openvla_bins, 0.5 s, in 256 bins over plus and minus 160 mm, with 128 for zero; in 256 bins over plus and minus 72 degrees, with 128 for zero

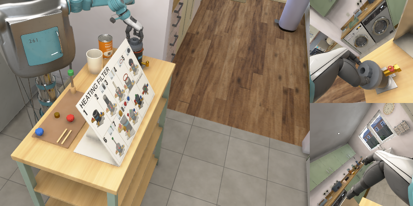R -716 -274 1050, 99 17 2, -9 59 -81, 96, tips 15 -12 123, 21 106 124, 4 106 125. L -110 -343 1670, -8 71 70, -99 -14 3, 27, tips 13 -17 124, 14 -74 125, 7 -45 63. Base. Camera 1126, 8 -71 -70

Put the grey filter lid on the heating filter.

128 128 128 128 128 128 255 128 128 128 128 128 128 128 128 128 133 128 132 129 126 125 30 128 128 128 128 128 128 128 128 128 128 128 128
